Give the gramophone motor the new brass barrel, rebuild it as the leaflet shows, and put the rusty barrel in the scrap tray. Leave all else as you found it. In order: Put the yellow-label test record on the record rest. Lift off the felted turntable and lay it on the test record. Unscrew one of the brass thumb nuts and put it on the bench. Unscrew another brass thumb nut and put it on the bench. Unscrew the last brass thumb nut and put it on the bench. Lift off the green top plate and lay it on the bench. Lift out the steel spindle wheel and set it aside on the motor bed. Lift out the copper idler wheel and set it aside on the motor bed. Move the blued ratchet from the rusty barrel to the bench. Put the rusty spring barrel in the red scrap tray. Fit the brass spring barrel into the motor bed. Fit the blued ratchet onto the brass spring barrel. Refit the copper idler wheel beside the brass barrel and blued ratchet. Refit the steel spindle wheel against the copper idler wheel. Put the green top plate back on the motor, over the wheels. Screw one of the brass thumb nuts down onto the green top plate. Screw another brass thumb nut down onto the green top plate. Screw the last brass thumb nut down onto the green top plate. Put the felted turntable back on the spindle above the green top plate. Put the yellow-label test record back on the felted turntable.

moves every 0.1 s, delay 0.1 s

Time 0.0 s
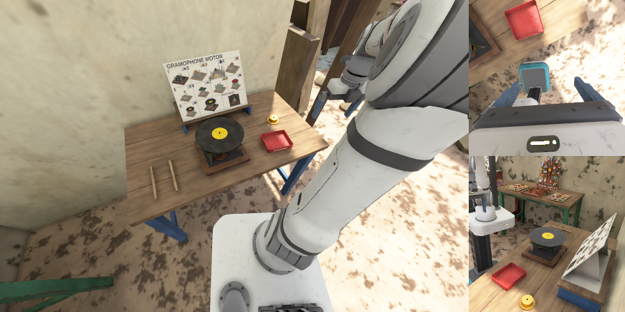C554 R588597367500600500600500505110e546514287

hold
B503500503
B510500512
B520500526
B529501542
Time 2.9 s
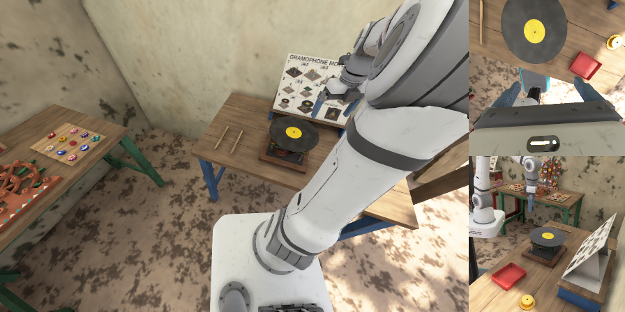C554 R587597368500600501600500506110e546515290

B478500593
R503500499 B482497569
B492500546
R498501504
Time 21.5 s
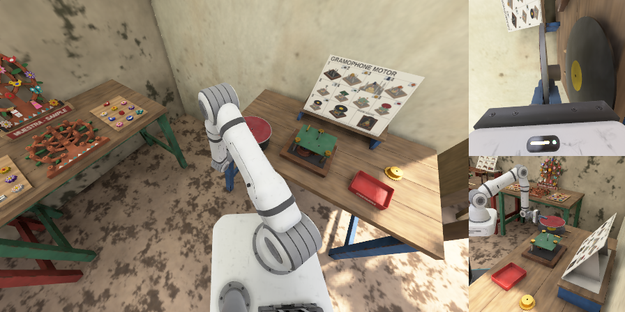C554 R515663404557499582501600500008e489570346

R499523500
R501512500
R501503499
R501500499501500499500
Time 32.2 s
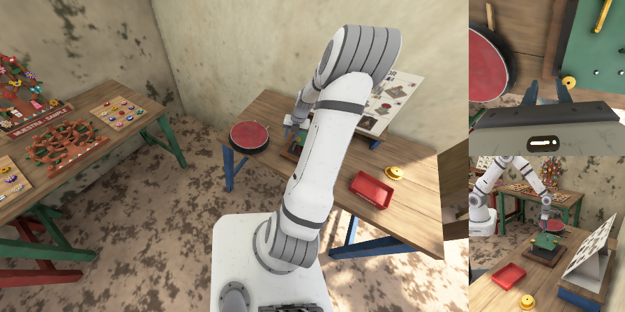C554 R571656392500600501595500468034e553533328

R513500484
R520501491
R521501499
R518501509
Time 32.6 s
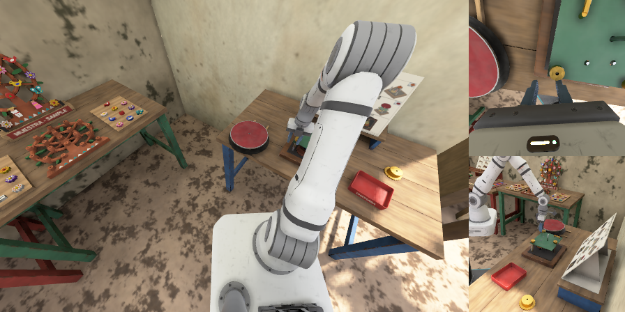C554 R576656386499600500595501468035e555531325

R514500518
R508500524
R502500522
R495500519
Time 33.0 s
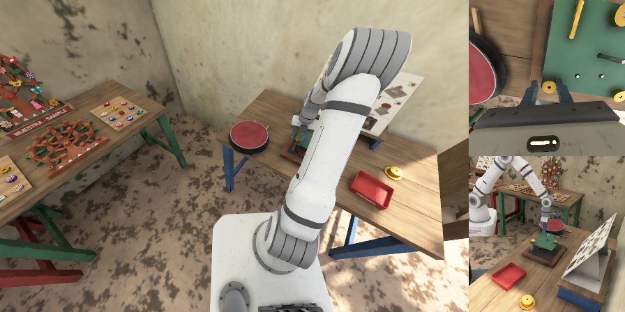C554 R581656391500600499595500467036e558534328

R486500516
R479500509
R478500499
R484500490
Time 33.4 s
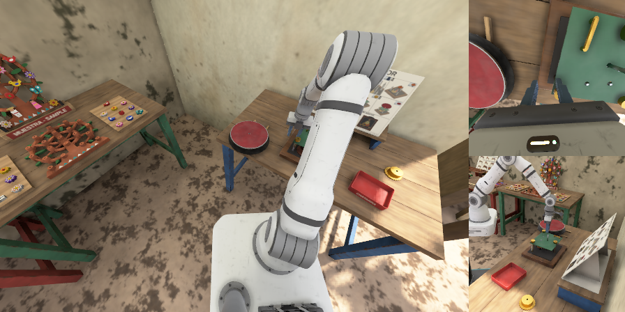C554 R576656397501600500595499468036e556536330

R487500482
R492501478
R497501478
R505501481
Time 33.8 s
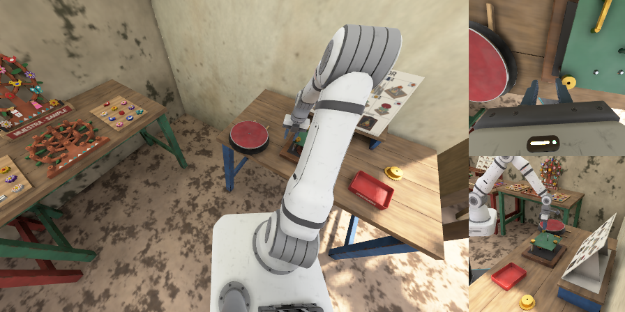C554 R572656393500600501595500468035e554533328

R513501485
R519501492
R520500499
R519499508
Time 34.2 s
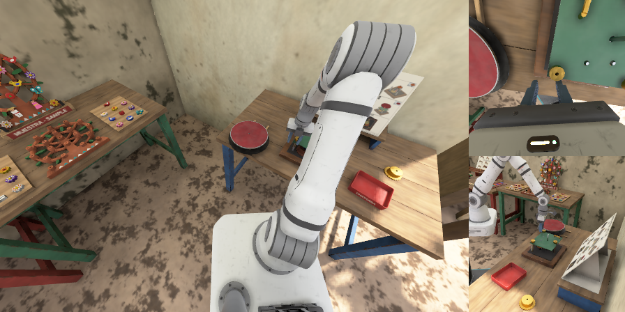C554 R576656386500600500595500467035e555531325

R517498515501500500464
R509498512
hold
R500499501500499499500
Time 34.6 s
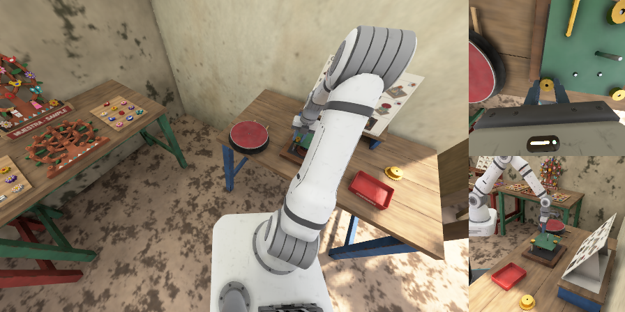C554 R581656390499600500594501467027e558533326

hold
R500499501500500500500
R500497501
R500496501
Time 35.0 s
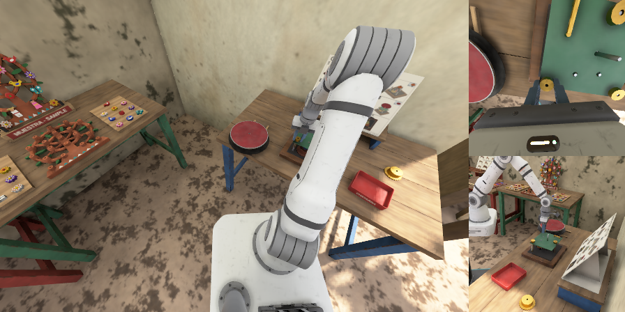C554 R582656390500600500595500468026e558533327

R500496501
hold
hold
hold
R499489501
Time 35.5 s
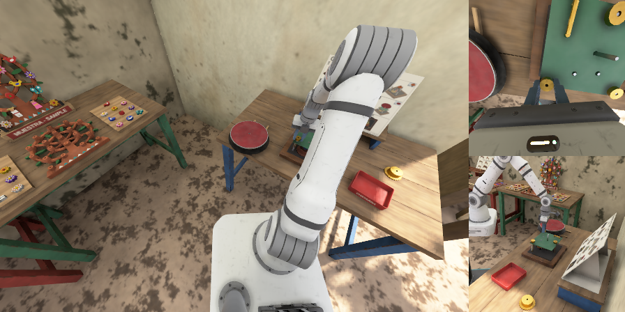C554 R582655390500600500595500468026e558533326

R498480503500502500500
R491485512500509500500
R484500521500517500500
R478516531500524500500
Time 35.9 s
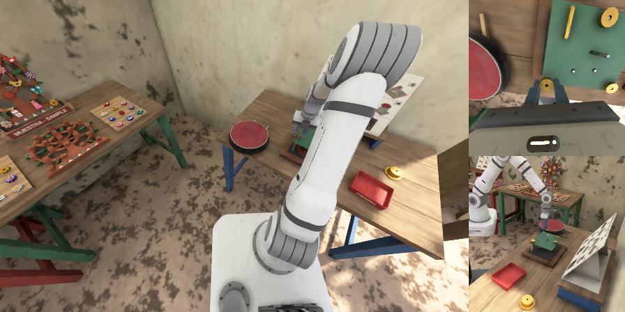C554 R580649392500600500593500463026e556531325

R474524535500527500500
R474529535500528500500
R476532533501526500500
R482538524501519500500
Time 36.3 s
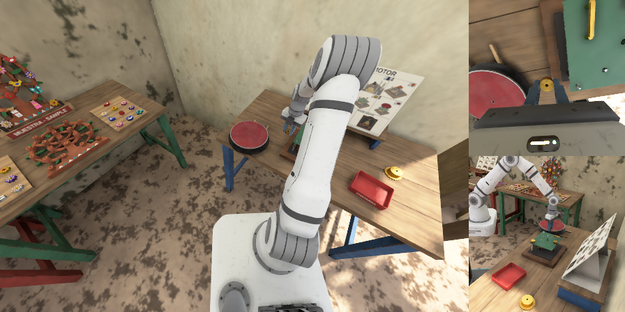C554 R570658405500600499573499432026e553540336

R489544514501511500500
R496546506501505500500
R499542502
R500530500
